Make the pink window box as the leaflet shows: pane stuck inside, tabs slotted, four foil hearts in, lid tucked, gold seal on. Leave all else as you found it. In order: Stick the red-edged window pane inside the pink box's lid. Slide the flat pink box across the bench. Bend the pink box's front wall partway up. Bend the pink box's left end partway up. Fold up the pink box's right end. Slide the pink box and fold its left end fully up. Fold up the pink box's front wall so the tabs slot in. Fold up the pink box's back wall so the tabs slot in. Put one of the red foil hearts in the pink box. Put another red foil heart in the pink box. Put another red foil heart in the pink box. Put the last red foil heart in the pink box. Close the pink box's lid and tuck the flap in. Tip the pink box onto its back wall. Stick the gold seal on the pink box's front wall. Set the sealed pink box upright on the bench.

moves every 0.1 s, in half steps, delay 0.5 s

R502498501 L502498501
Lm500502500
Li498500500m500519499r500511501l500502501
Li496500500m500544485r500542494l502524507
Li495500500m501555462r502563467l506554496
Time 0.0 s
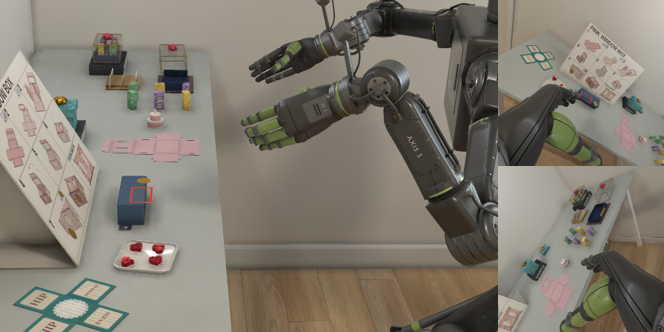C524 R517645722422539451461531587096t515488623i521606624m504606625r487607622l472604602e597628790 L516623593462540583582472551096t515512623i521394624m504394625r487393622l472396602e600657549

Lm502540457r503550448l507561468
Li498500500m502517469l505538455
Lm501504488l501511465
Lm500501494l500500486
Lm500500495r500500498l501500496
Rm500498500 Lr500499496l501499497
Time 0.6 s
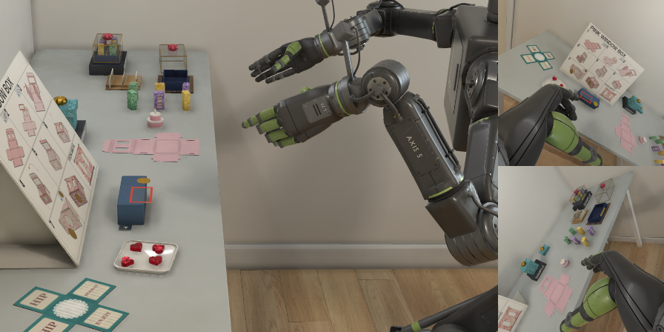C524 R517645722422539451461531587096t515488623i521606624m504606625r487607622l472604602e597628790 L516623593462540583582472551076t515512623i517395624m505448599r488450602l476438605e600657549

Ri498500500m500481499r500489501l500498501 Ll500499497
Ri496500500m500456485r500458494l502476507 Lr500500498
Ri495500500m502445462r502437467l506446496 Lr500500499
Rm502460457r503450448l507439468
Ri498500500m502483469l505462455
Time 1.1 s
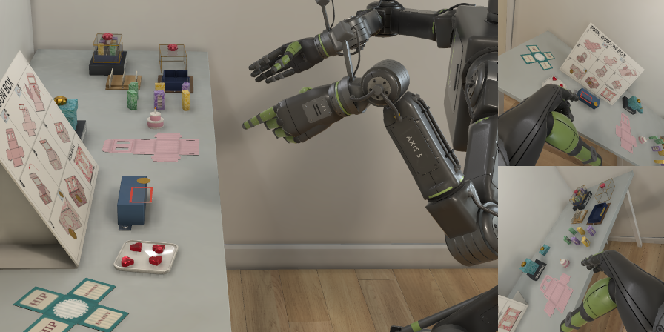C524 R517645722422539451461531587096t515488623i521606624m504606625r487607622l472604602e597628790 L516623593462540583582472551072t515512623i515395624m506456575r490460570l479462562e600657549

Rl501489465
Rm500499494l500500486
Rm500500496r500501495l501500495
Rl501501497
R503502500498500499500r500500498l501500498
